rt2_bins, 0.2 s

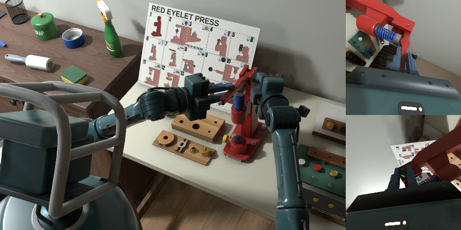R 671 0 1075, 67 69 -27, -32 -6 -94, 19. L 567 32 1102, 88 -42 -22, 26 5 96, 16. Base. Camera -99 -454 1877, 48 51 -72, 65 -75 -10

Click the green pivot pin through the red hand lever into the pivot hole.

0 129 121 128 127 128 128 177 128 128 127 129 129 128 173 128 128 128
